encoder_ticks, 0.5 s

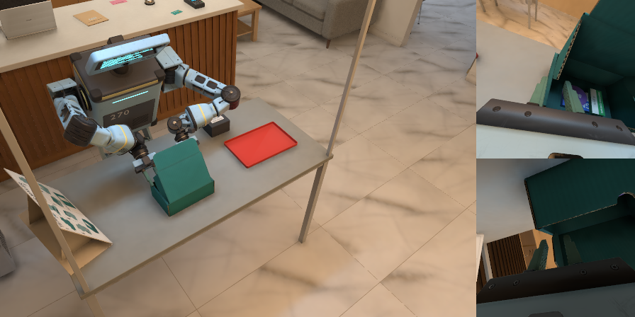R joints 132 9 -133 128 -153 86 142, 485 -66 932, 86 2 -51, 1 100 6, 32. L joints 101 39 -106 135 9 -96 109, 479 146 928, 86 4 -51, 9 -99 7, 32. Torso joints 431. Base. Camera 1581 -467 2178, -57 44 -70, 58 81 4
3553,2154,532,3509,313,3022,3661,32,3201,2490,845,3588,2147,954,3287,32,431,0,0,2048

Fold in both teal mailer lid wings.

3667,2364,582,3614,502,2789,3481,32,3382,2512,964,3670,2595,998,2996,19,430,0,0,2048
